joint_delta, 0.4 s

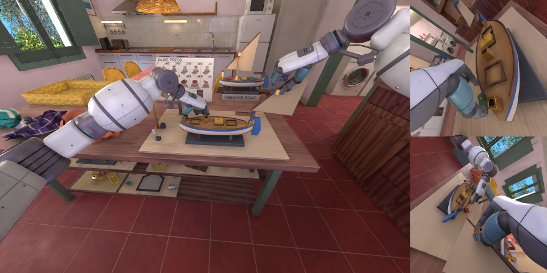R joints 123 55 -62 94 105 -71 -54, 823 -242 231, 41 3 -91, 8 99 7, 1, tips 22 44 153, 24 74 155, 9 56 79. L joints 106 38 -57 94 74 -68 -28, 869 94 58, 30 7 -95, -34 94 -3, 44, tips 21 -14 153, 21 -102 154, 8 -54 93. Torso joints 269. Base. Camera 268 6 411, 79 6 -61, 7 -100 0

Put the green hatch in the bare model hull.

R500500500500500500500499t501507498i501494499m500500500 L498500500499501502497499t500500500i500500500m500500500 B500500500
